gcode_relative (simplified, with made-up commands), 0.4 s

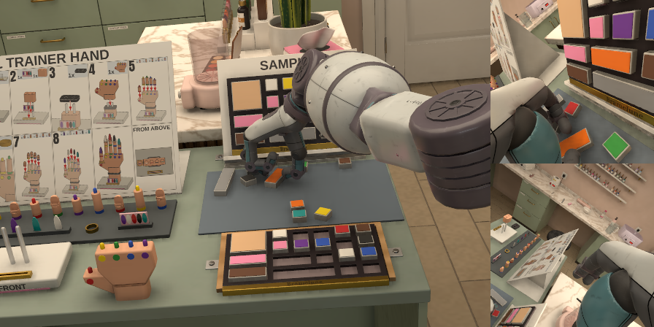R 647 -250 466, 0 0 -100, 100 0 0, 119, tips 21 -14 152, 30 130 154, 6 130 155. L 695 -74 -27, 0 0 -100, -90 43 0, 13, tips 24 -34 133, 26 -82 135, 9 -54 93. Camera 718 1156 628, 2 -89 -45, -100 2 -10

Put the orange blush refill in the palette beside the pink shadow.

T1 G91 G1 X0.0 Y-0.1 Z0.0
T2 G91 G1 X0.0 Y-0.1 Z0.0 A0.0 B0.0 C0.0 S5.0
T2 M100 (thumb) 0.0 -1.7 0.1
T2 M100 (index) 1.0 5.9 0.0
